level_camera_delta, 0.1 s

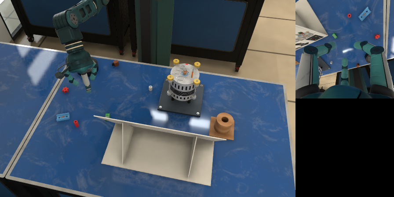R -247 773 701, 1 100 0, -41 0 91, 56, tips 0 -36 152, 31 18 152, -31 18 153. Base. Camera 981, -1 78 63, 100 1 0

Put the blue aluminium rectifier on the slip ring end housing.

R440509494499511501499t500500500i500500500m500500500 B500500500
